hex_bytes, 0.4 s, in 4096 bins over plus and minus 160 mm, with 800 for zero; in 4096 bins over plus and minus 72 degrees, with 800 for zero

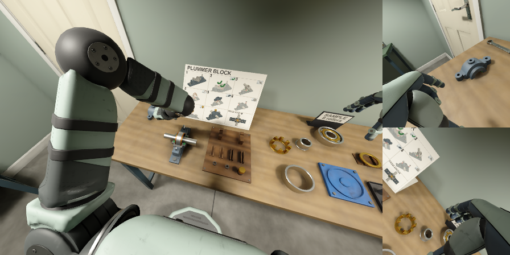R 441 254 220, 0 100 0, 25 0 97, 81, tips 13 -10 103, 18 89 104, 3 90 105, -11 90 102. L -128 466 438, 11 91 40, 96 0 -27, 61, tips 13 11 103, 13 -89 104, 5 -36 62, -8 -34 55. Base. Head 14 52. Camera 598, 0 79 62, 100 0 0

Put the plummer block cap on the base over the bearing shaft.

8048027FF800800800000800800800800800800800800800800800800A944719B57ED80B8173F3800800800800800800800800800800800800800800800800800
